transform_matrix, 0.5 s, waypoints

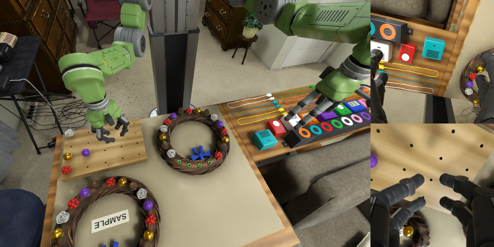R 466 -371 119, 1 1 -100, -41 91 0, 19, tips 19 -18 147, 18 18 147, -18 18 146, -18 -18 146. L 643 227 257, 0 0 -100, 19 -98 0, 126, tips 18 74 147, 18 -74 147, -18 -74 147, -18 74 147. Base. Camera 833 -258 627, -54 22 -81, 30 95 6
right matrix: -0.911 -0.413 0.005 0.466 -0.412 0.911 0.008 -0.371 -0.008 0.005 -1.000 0.119; gripper: 0.019; thumb: 0.019 -0.018 0.147; index: 0.018 0.018 0.147; middle: -0.018 0.018 0.146; ring: -0.018 -0.018 0.146
left matrix: 0.982 0.191 -0.001 0.643 0.191 -0.982 0.004 0.227 0.000 -0.004 -1.000 0.257; gripper: 0.126; thumb: 0.018 0.074 0.147; index: 0.018 -0.074 0.147; middle: -0.018 -0.074 0.147; ring: -0.018 0.074 0.147
base: 0.000 0.000 0.000

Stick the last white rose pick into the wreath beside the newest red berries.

right matrix: -0.982 -0.188 0.006 0.383 -0.188 0.982 -0.001 -0.546 -0.006 -0.002 -1.000 0.103; gripper: 0.020; thumb: 0.019 -0.017 0.146; index: 0.018 0.018 0.146; ring: -0.018 -0.017 0.147
left matrix: 0.982 0.191 -0.001 0.644 0.191 -0.982 0.004 0.226 0.000 -0.004 -1.000 0.257
